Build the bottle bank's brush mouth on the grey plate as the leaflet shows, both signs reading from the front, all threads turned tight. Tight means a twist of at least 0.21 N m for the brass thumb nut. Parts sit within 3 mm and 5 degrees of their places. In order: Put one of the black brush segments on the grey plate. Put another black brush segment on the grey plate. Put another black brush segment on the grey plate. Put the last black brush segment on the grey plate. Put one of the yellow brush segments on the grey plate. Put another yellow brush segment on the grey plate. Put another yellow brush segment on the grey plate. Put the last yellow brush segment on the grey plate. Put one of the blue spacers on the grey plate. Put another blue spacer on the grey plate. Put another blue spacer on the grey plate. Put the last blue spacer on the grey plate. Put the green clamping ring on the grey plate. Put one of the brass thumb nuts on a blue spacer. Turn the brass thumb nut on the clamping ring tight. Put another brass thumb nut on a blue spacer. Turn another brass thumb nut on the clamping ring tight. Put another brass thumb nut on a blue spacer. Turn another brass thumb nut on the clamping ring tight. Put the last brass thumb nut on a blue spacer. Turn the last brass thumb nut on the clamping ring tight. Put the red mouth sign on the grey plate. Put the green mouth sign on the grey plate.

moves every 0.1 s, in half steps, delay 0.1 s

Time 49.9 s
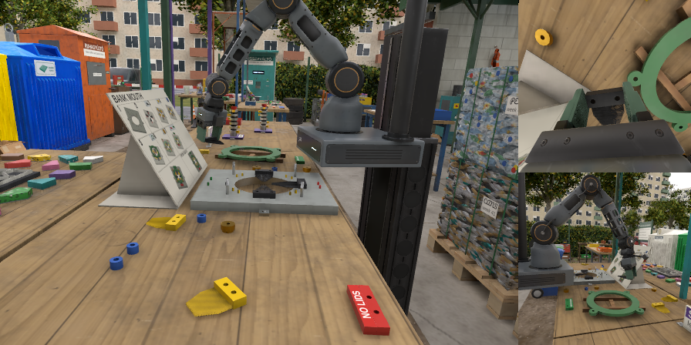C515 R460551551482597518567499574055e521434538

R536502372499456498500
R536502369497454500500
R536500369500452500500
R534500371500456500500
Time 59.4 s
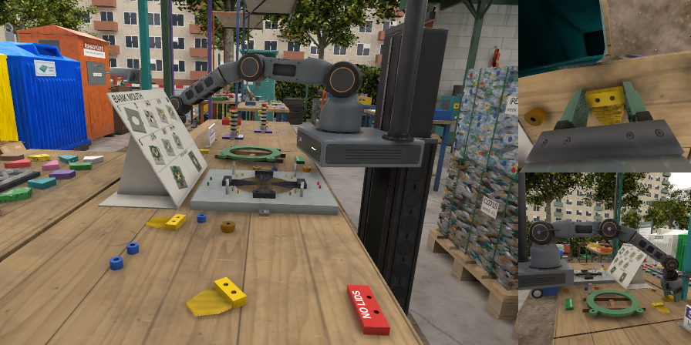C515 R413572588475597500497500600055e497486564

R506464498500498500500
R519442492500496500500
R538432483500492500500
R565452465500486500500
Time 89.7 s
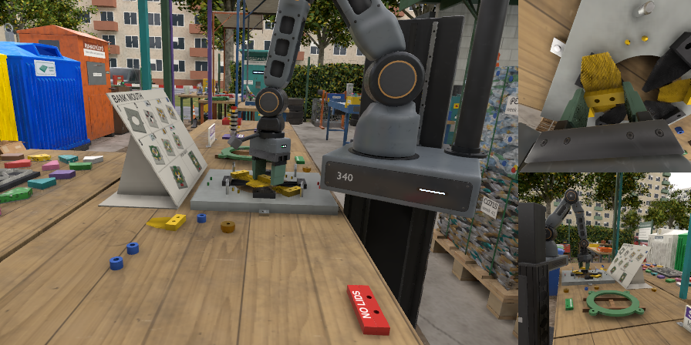C515 R512559465499600499432500573055e536427461

R553502615502498499500
R550504602
R543504584
R530506556
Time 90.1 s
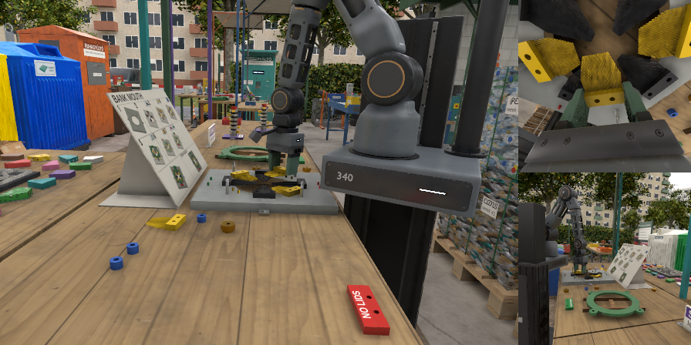C515 R523560488499600499431500572055e543428475

R516510531502498499500
R505508515
R500504506
R498502501
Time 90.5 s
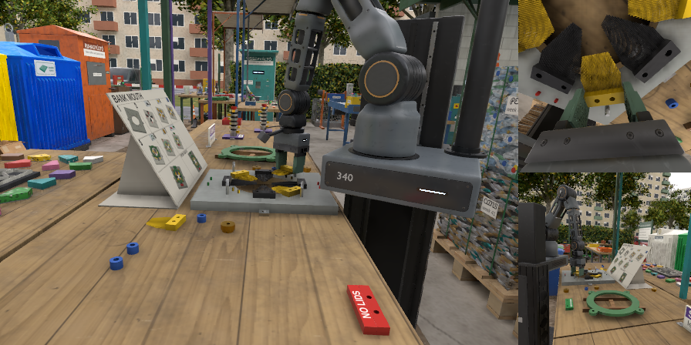C515 R526561494500600499430500572055e543429478

hold
hold
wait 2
R499502498
R500506497500502500500
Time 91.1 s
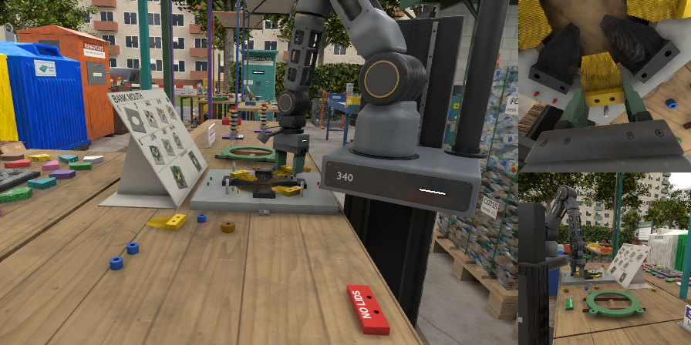C515 R526562494500600499430500572055e543430478

R500508497
R500508497
R500508497
R499508498
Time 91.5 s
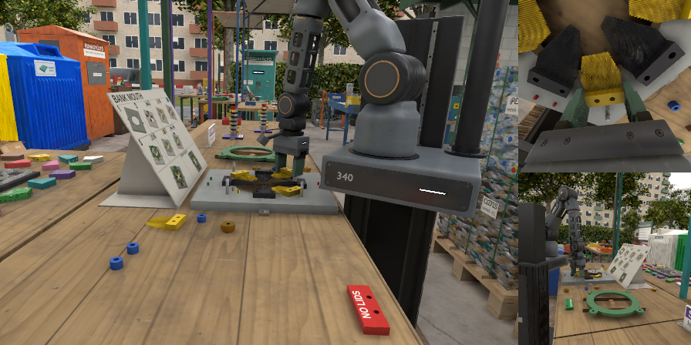C515 R526564494500600499431500572055e542431479

R500510500
R500510500
R500510500
R500510500
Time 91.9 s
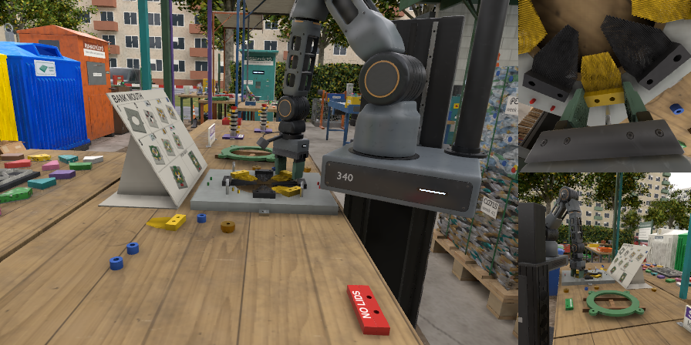C515 R526566494500600499431500572055e540433481

hold
R500504500
hold
hold
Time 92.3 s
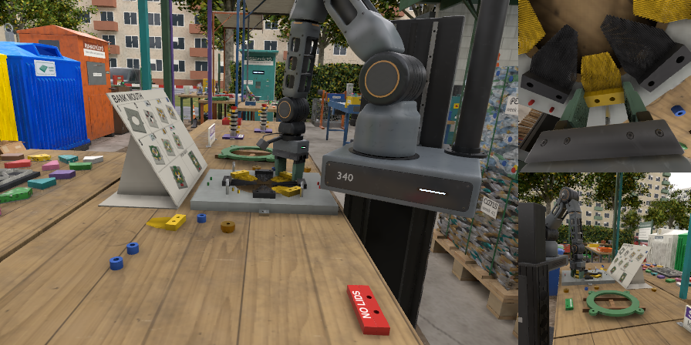C515 R526566494500600499431501572055e540433481

R500500500500500500500
hold
hold
hold
R500500500500500500510
R500500500500500500508
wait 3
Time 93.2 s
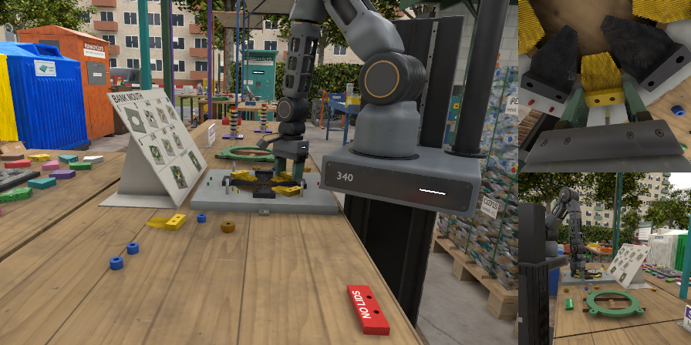C515 R526566494500600499431501572062e540433481

hold
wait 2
R500484500
R499466498503500500507
R496448493
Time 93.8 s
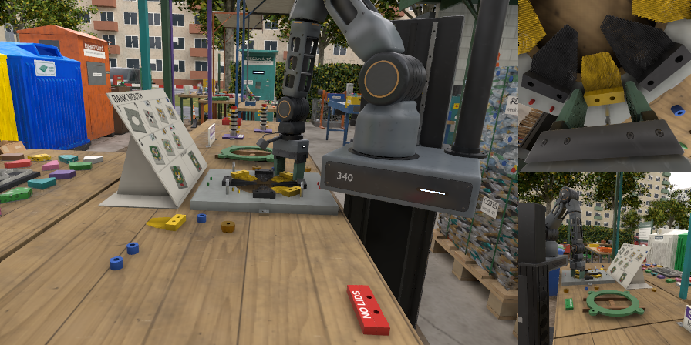C515 R526564494500600499431500572063e542430478

R489440483500502500500
R469460464498508501500
R448486442498512501500
R428498419499518498500
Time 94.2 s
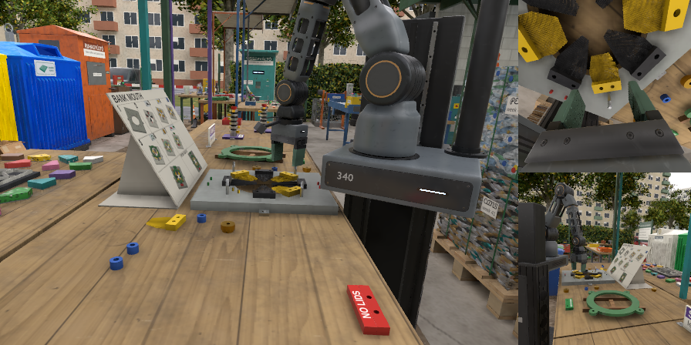C515 R521554488499600500434500575070e545425468

R415500404500528500500
R410502395498536501500
R408502395498544501500
R409500396498550501500
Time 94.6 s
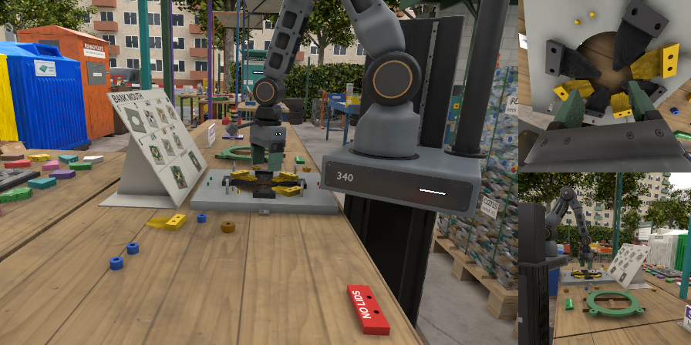C515 R503554467500600501453499588070e536427456

R409500394498552501500
R409500394496552501500
R408502395496550501500
R408500395498542501500
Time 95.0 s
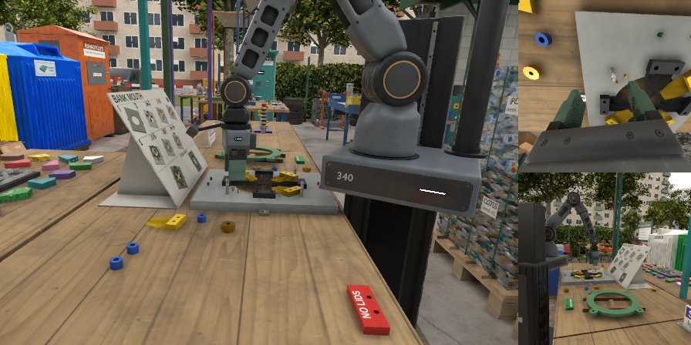C515 R484554444500600500490500599070e527432444

R410502395498536501500
R419510406498526501500
R430520421498518501500
R450538445498512501500
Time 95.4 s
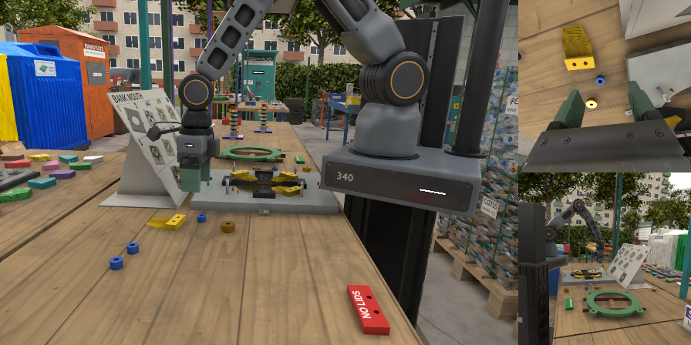C515 R465555423500600501513499599070e518441433

R471552469
R487544488498502501500
R495526497
R500512500
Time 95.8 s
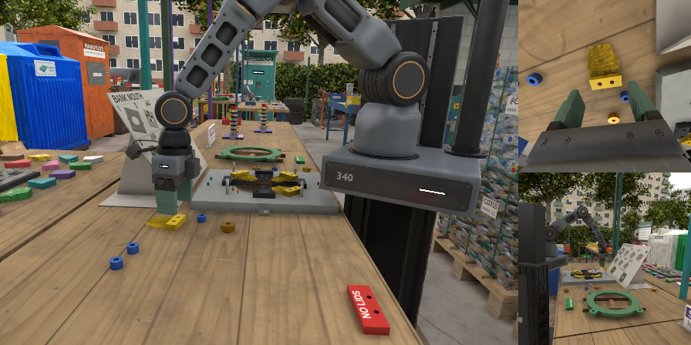C515 R460564417499600500518500598070e513449430

R500506500
hold
R500502500
hold
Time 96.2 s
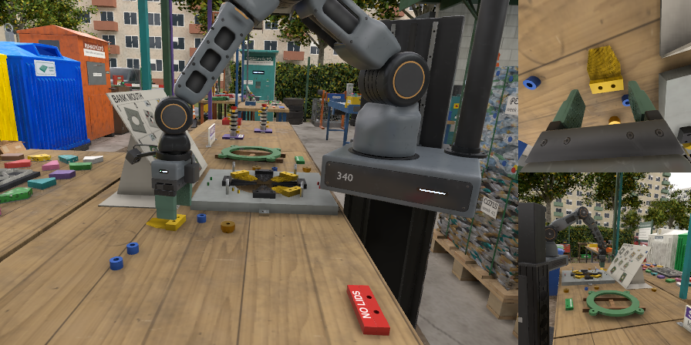C515 R460565417499600500518500598070e513449430

hold
hold
R500506503
R501516504
R501526504
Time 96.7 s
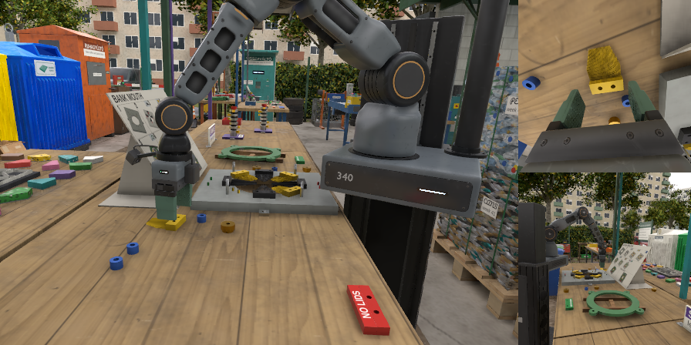C515 R460566417499600500518500598070e512450430

R500530503
R498526501
R498518501
hold
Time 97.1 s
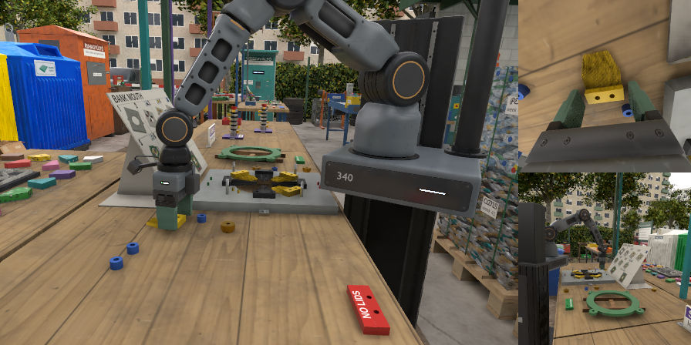C515 R460572418499600500518500598070e510454430

hold
R500500500500500500476
hold
hold
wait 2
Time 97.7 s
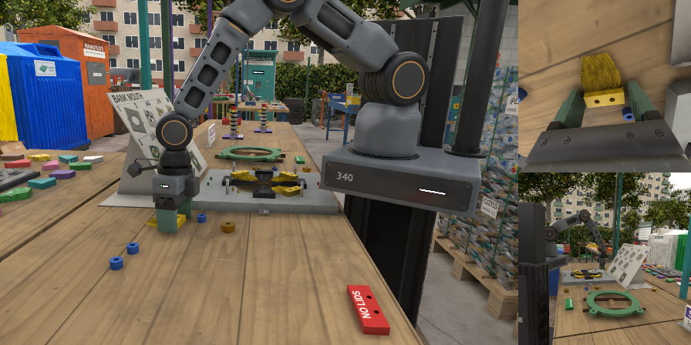C515 R460573418499600500518500598065e510454430

hold
hold
hold
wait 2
R502484499
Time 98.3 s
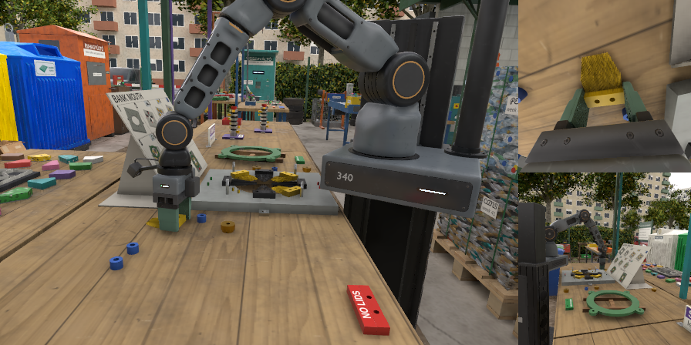C515 R460573418499600500518500598055e510454430

R503464500500502500500
R505434506500514500500
R509412513500528500500
R518414524499548498500
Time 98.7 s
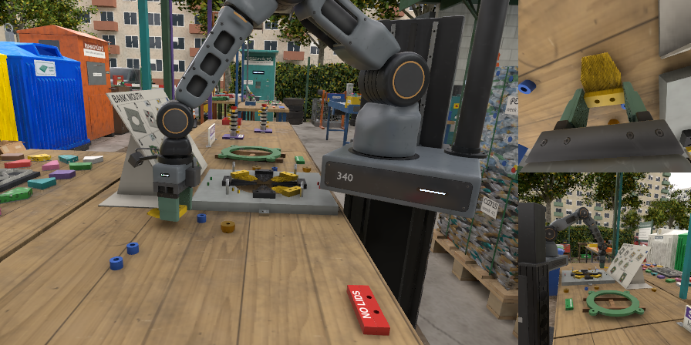C515 R461562419499600500525500597055e516445432

R528434536499570498500
R536464551499584498500
R545490562502592499500
R550500568502596499500
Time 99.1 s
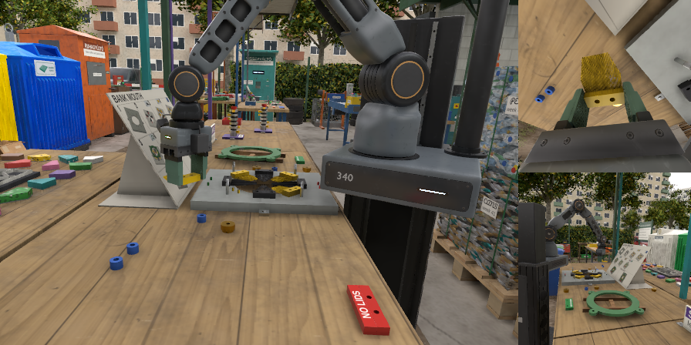C515 R467550428499600500572500569055e524435438

R551500572500596500500
R552500574500596500500
R554500572500594500500
R550500568500594500500
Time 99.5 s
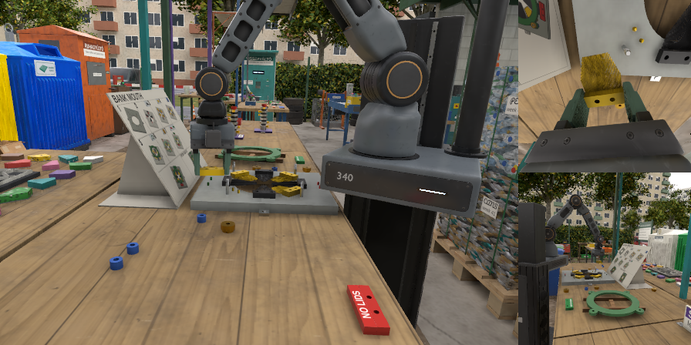C515 R479550444500600500600500502055e529430446

R545502559500594500500
R533510545500582500500
R523522533499566498500
R514538520500544500500
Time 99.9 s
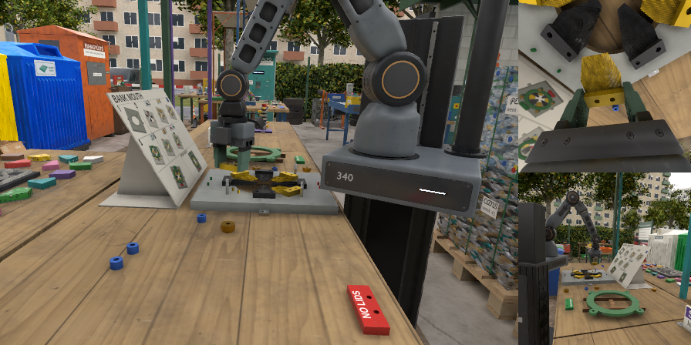C515 R488552456500600500581500441055e531429452

R506548510502524499500
R503540503502510499500
R501524502
R500510500
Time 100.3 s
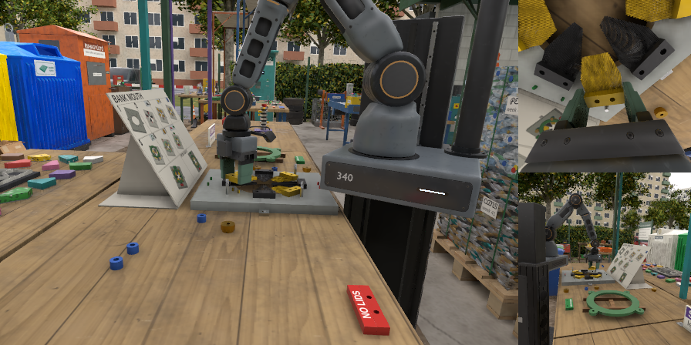C515 R489561458501600501569500428055e525434453

R500504500
hold
hold
hold
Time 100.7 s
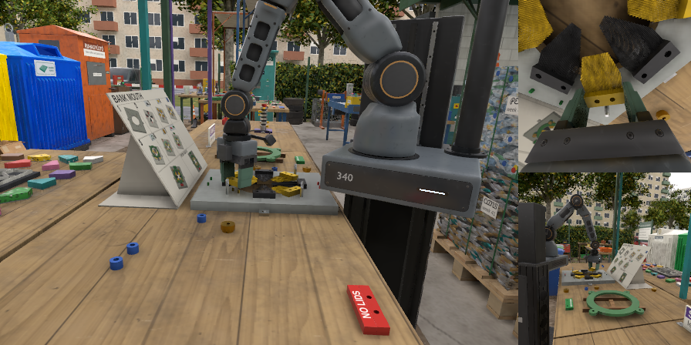C515 R489561458501600501570500428055e525434453

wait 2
R500502500
R498506501500502500500
R498508501
R501508502
R501508502
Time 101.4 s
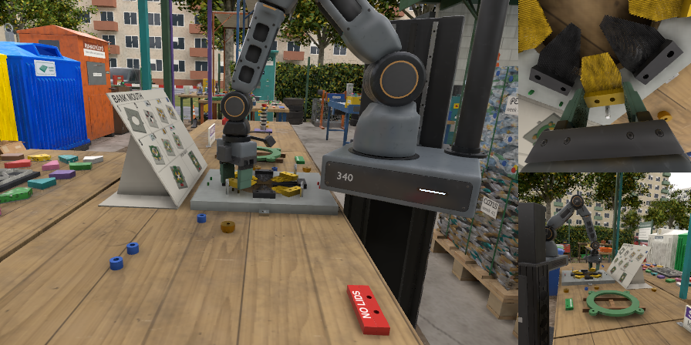C515 R489563458501600501569500428055e524435453

R500510500
R500510500
R500510500
R500508500
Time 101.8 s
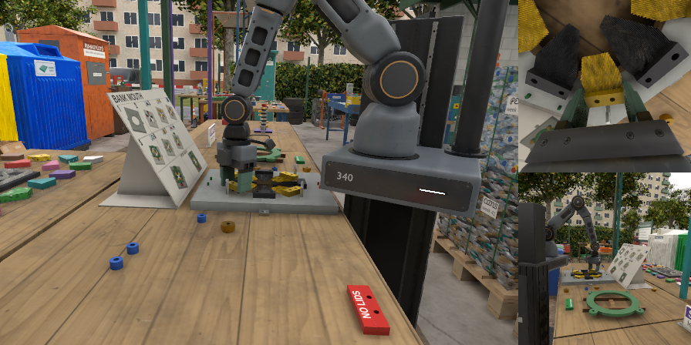C515 R489565458501600501569500428055e522437454

R500510500
R500508500
hold
hold
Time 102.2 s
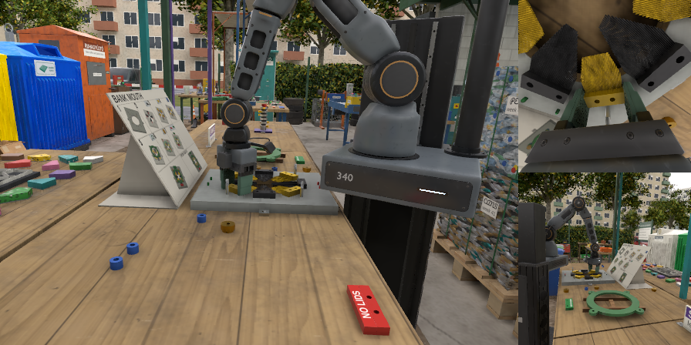C515 R489566458501600501569500428055e521437454

R500500500
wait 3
R500500500500500500510
R500500500500500500508
hold
hold
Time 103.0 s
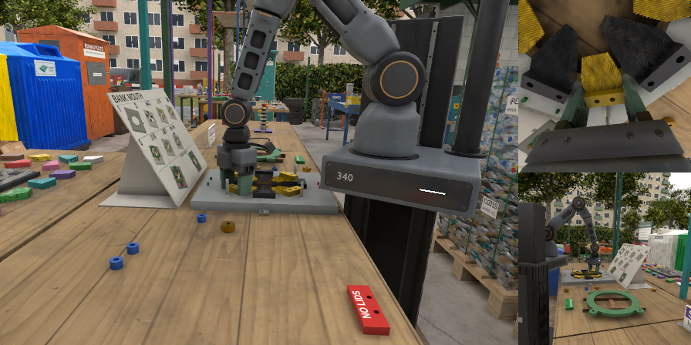C515 R489566458501600501569500428063e521437454

hold
hold
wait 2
R500482500
R499464498500500500473
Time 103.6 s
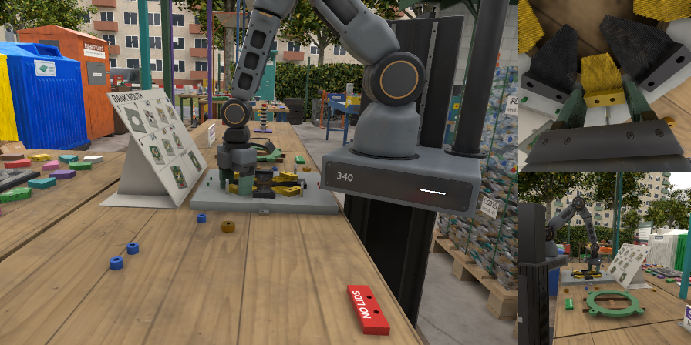C515 R489564458501600501569500428063e522436454

R498446494
R494440484
R481458459
R464484431
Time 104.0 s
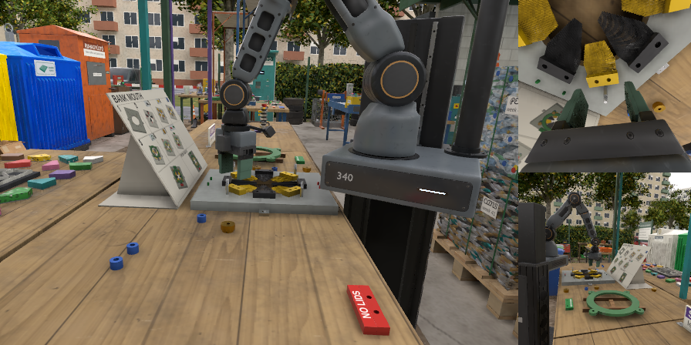C515 R487554454500600501569500428050e529430450

R451498405
R443502391
R446510394498498501500
R453520408
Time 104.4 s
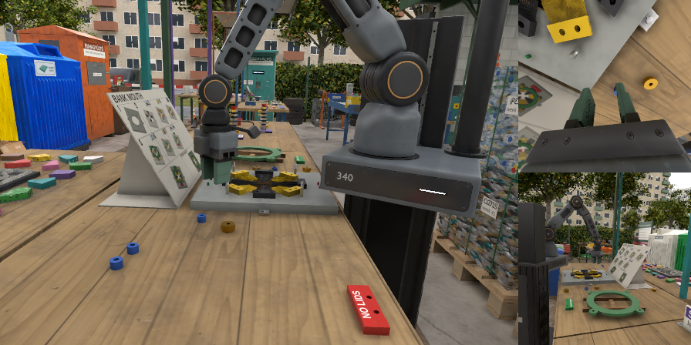C515 R476554432501600501569500428036e524435439

R467536436
R482550463
R493542485
R497526497
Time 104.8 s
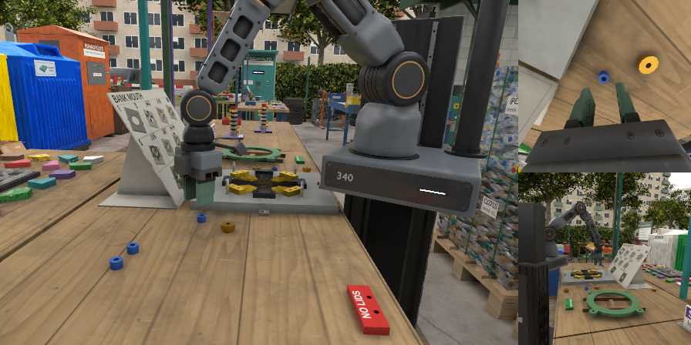C515 R471564422500600501570500428036e517442433

R500512500
R500506500
hold
hold
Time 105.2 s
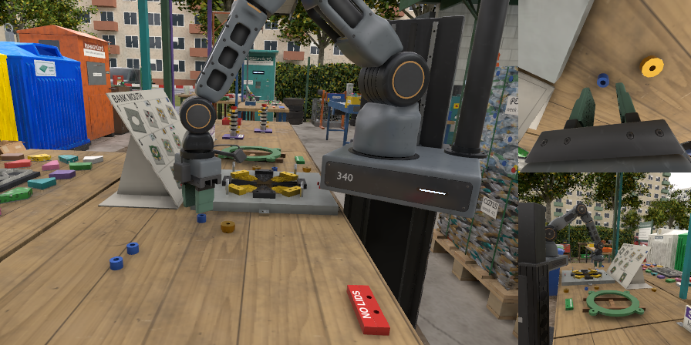C515 R471565422500600501570500428036e516444433

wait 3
R498508501
R498516501
R498524501
R500528500
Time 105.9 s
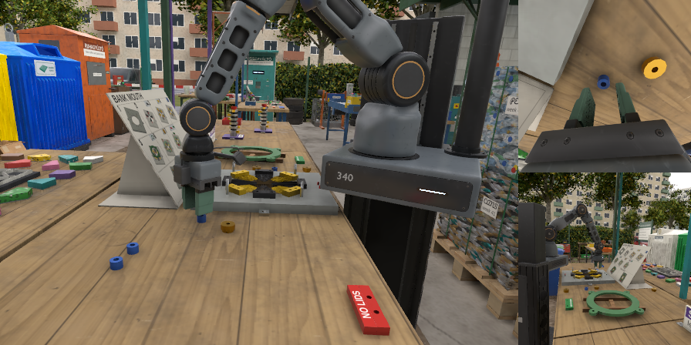C515 R471568422500600501570500428036e515446432

R500524500
R500516500
R500508500
hold
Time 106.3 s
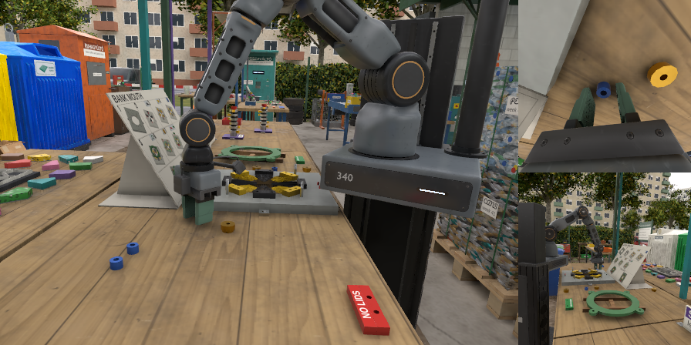C515 R471572422500600501570500428036e513448432

hold
R500500500500500500474
hold
hold
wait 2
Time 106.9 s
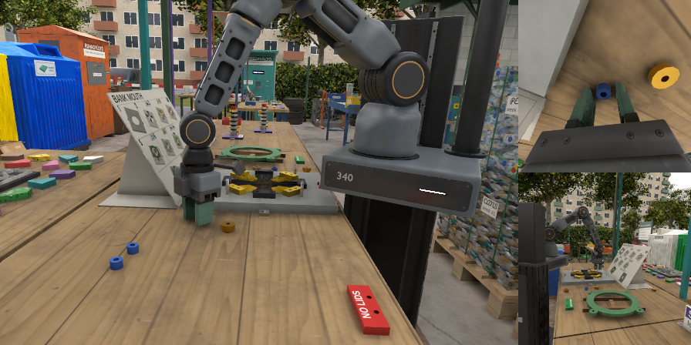C515 R471572422500600501570500428025e513449432

hold
hold
hold
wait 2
R501482502
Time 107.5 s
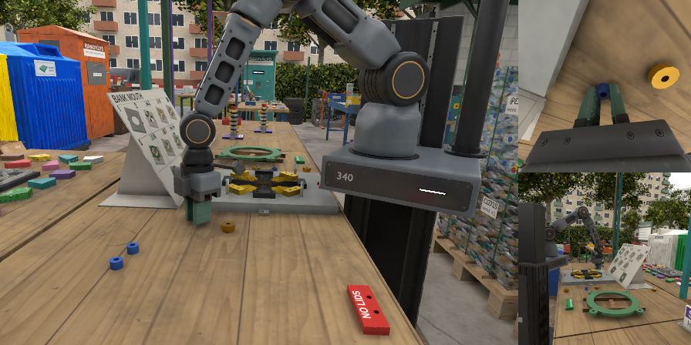C515 R471572422500600501570500428019e513449432

R501460504
R508432519
R517412538
R529424570
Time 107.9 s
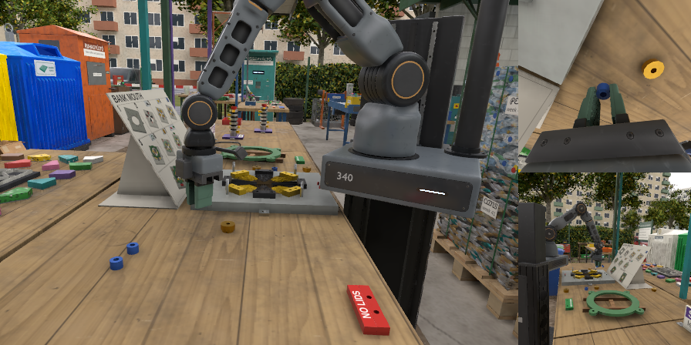C515 R473556429500600500570500428019e521438436

R538452594
R539480598
R535498591
R526508564
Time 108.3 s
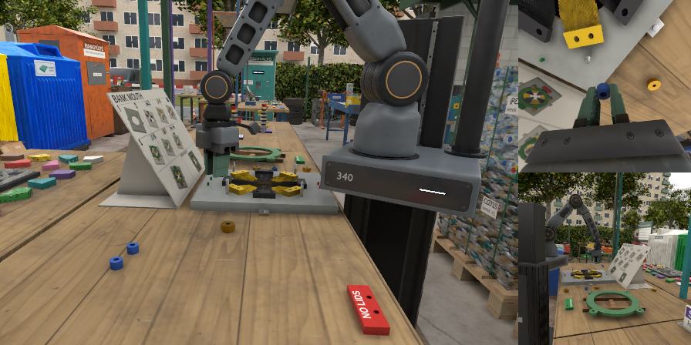C515 R480552447500600500570500428019e528431447

R516510537
R506508516
R501506504
hold
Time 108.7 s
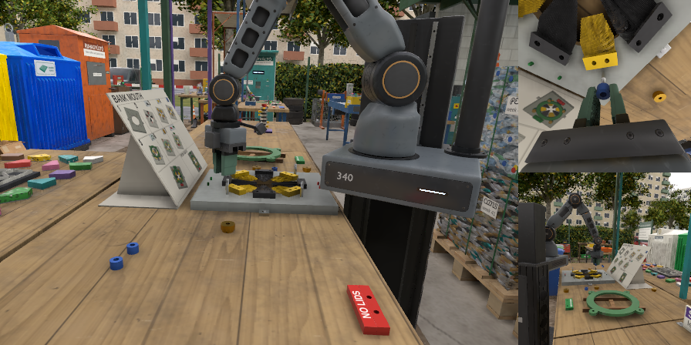C515 R482553452500600500570500428019e528431449

hold
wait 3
R500502500
R500506500
R500508500
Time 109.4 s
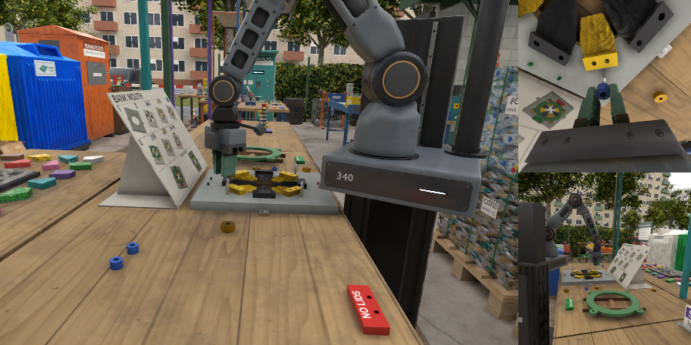C515 R482554452500600500570500428019e527432449

R500510500
R500510500
R500510500
R500510500
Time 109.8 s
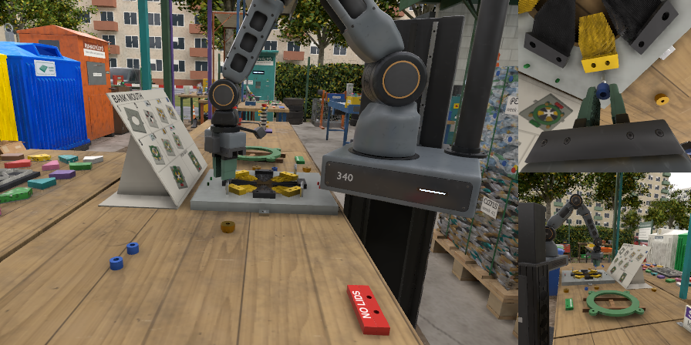C515 R482556452500600500570500428019e526433449

R500510500
R500510500
R500512500
R500512500
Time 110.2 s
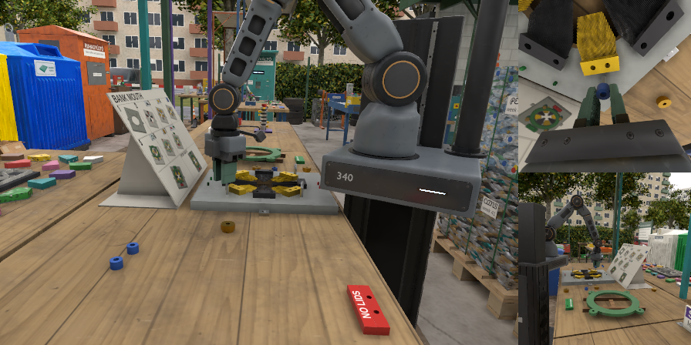C515 R482559452500600500570500428019e524434449

R500510500
R500510500
R500510500
R500510500
